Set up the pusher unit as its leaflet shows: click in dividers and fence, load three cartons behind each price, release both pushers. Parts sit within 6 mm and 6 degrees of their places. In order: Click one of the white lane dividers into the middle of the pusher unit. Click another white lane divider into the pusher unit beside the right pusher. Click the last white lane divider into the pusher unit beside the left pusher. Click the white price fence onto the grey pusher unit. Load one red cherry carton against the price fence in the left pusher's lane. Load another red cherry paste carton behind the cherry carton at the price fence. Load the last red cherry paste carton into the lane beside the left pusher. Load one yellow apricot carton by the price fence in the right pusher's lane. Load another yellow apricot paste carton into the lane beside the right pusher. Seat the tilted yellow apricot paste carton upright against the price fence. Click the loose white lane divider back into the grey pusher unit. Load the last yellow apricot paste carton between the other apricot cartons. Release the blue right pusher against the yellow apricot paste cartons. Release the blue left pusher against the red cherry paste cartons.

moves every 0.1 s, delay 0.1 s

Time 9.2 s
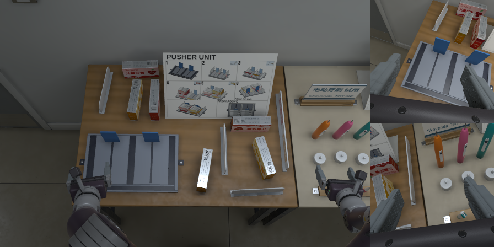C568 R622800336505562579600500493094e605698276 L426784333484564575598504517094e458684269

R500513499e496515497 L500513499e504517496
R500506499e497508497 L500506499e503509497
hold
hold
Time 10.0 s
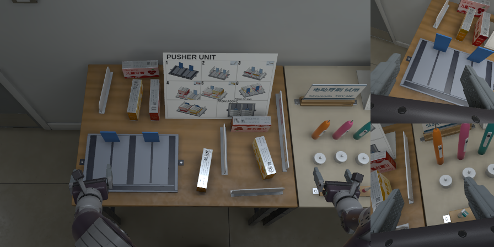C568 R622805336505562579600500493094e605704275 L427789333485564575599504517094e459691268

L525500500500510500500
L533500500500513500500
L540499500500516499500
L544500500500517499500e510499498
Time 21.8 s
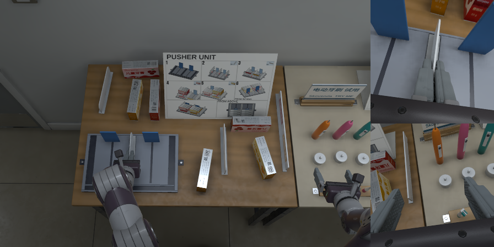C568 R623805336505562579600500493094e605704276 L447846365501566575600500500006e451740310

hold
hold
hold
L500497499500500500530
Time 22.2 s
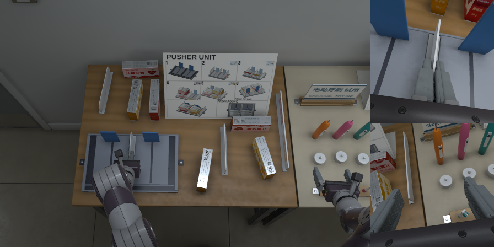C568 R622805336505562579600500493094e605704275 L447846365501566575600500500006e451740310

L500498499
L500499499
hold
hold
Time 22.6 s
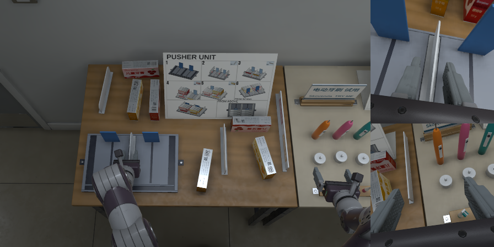C568 R622805336505562579600500493094e605704276 L447846365500566575600500500036e451739310

hold
hold
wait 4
L501499499
hold
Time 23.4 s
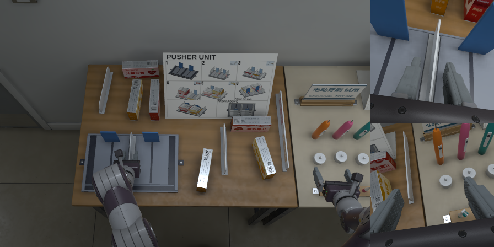C568 R622805336505562579600500493094e605704276 L447846365501566575600500500036e451740310

hold
hold
R498493499497500500460 L500491499
R494488499494500500460 L500481499
R482490499490500501460 L499471499
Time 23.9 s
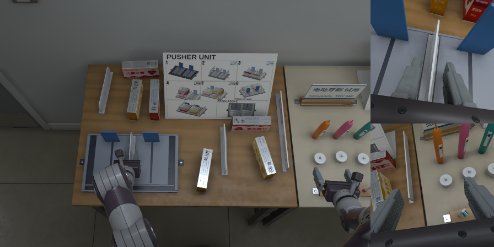C568 R622804337505563577600500493092e604702275 L447844365500566575600500500036e452738309

R469494501487499501479 L499463500
R459497503486499501500 L500457503
R453500503486499501500 L499455509501501500500
R451501504488498501500 L499460519501503500500
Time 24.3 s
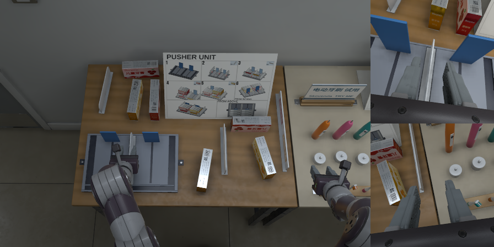C568 R610801338504576565600500493040e592695273 L447829365500566575600500500036e454724304

R451501505491498501500 L498468530501504500500
R450501505493498501500 L496481539502504500500
R450501505495498501500 L496492544503504500500
R451501506 L496497541503504500500
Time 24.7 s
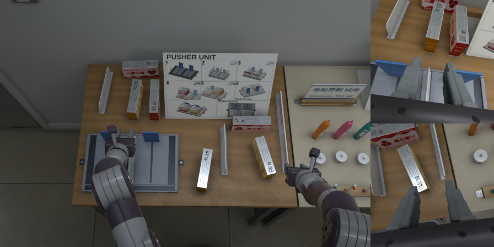C568 R588801340503585553600500495040e579694273 L446816378504565576600500495036e456718303

R452501506502498500500 L497498534503504500500
R456501503504498500500e485521484 L498497523
R463500503505499500500e488505502 L500497514501501500500
R465501506505499501500e488503507 L500499511501501500500
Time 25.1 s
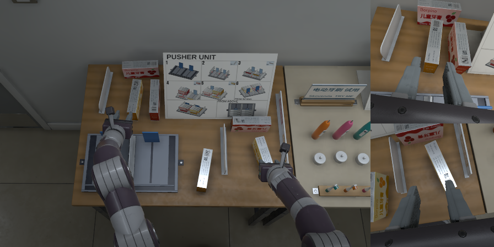C568 R567801343503584553600499497040e571703264 L444815393508562578599500490036e455723310

R461503507506499501500e487509505 L500500507e499504503
R456505507507499501500
R460514506509498500500
R469523505511498500500e484530507 Le500500501
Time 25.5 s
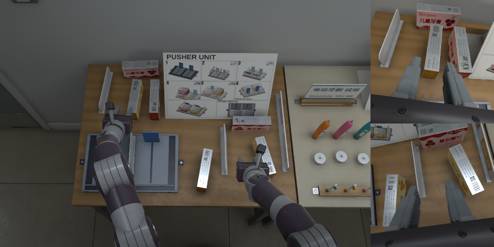C568 R549803347502579561600499497040e565707266 L444815397509562578599500489036e455725312

R483524504512499501500
R494522502513500501500e494528502 Le500501502
R501515500511500500500e496520502 Le500500502
R501510499508499501500e498515501 Le500500502
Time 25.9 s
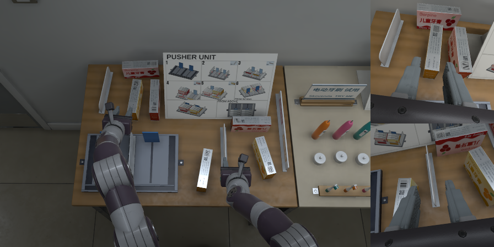C568 R540812349502567574600499498040e560720268 L444815397509562578599500489036e455725312

R501505499e500509500 Le500500502
R502501498501500500500
R502499499
hold
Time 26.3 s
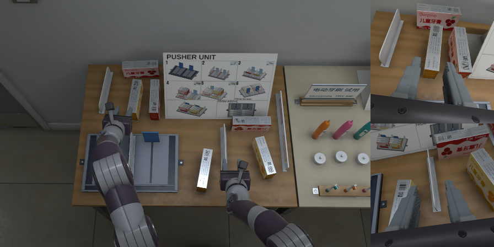C568 R540815349501562579600500499040e559724268 L444815397509562578599500489036e454724312

hold
hold
hold
R502499498 L502498499
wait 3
R500508511500500500486e495506515
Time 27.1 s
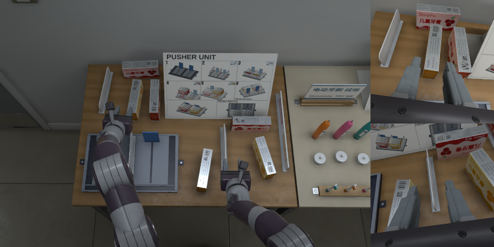C568 R540815349501562579600500499040e559724268 L444815397509562578599500489036e455724312

R499518523e489513530
R498525532e489522534 Le500500502
R497529536
R497531536
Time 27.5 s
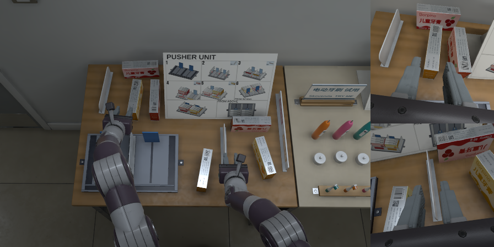C568 R539822359501562578600500498026e556729279 L444815397509562578599500489036e454724313

R498531534
R499529526
R499526517
R500519510
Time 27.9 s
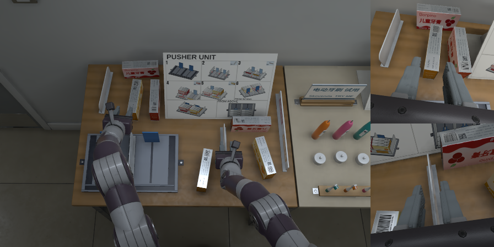C568 R538837374502562578600499498026e553745291 L444815397509562578599500489036e454724313

R501512504
R501505501
hold
hold
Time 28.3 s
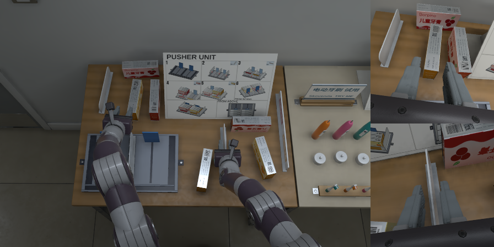C568 R538843377501562579600500499026e553751294 L444815397509562578599500489036e454724312

hold
hold
R500499500
hold
R500498499
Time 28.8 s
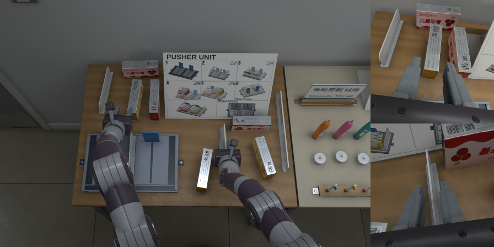C568 R538843378501562579600500499026e552751294 L444815397509562578599500489036e454724313

hold
R501499499
hold
R501499499500500500474
hold
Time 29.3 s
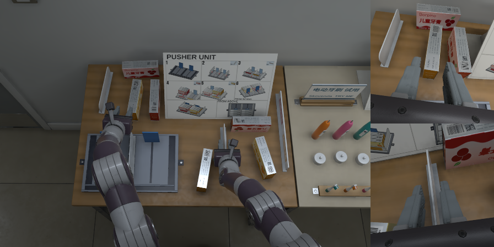C568 R538843378501562579600500499026e552751294 L444815397509562578599500489036e454724313

hold
hold
R501494499
R501486499
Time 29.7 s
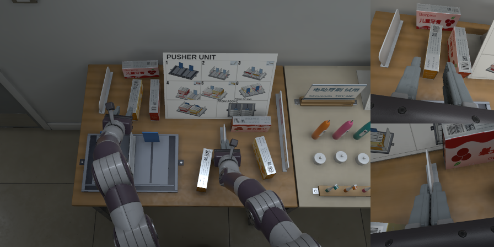C568 R538843378501562579600500499006e552751294 L444815397509562578599500489036e454724313

R500475499
R498465499
R492458498
R484456496
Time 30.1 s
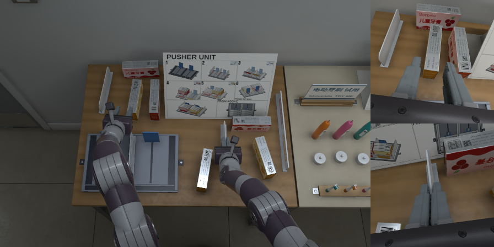C568 R537833377501562579600500499006e553743292 L444815397509562578599500489036e454724313

R473463494
R461477492
R453489490
R450495490
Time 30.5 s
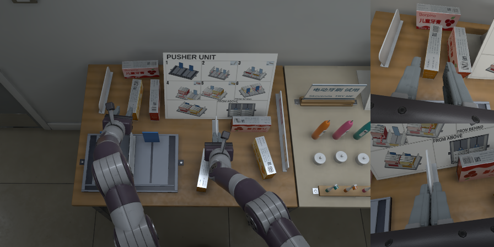C568 R526818375502562579600500498006e547731289 L444815397509562578599500489036e454724313

R450498489
R450499488501499501500
R452506489
R457517490
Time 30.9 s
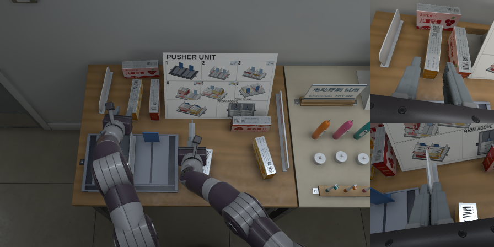C568 R503817370502562579600500498006e534732288 L444815397509562578599500489036e454724313

R467526492
R480532495
R491531497
R498524498
